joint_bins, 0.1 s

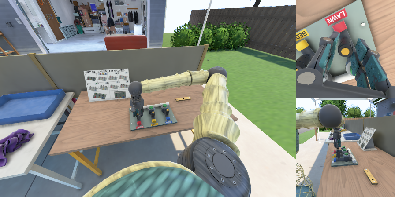R joints 99 73 76 133 -92 -84 -49, 524 -311 98, 0 1 -100, 94 33 0, 35. Torso joints 610. Base. Head -41 41. Camera 114 -56 667, 57 -49 -65, -65 -76 0

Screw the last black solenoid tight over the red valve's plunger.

126 128 130 128 128 127 88 79 128 128 128 128 128 128
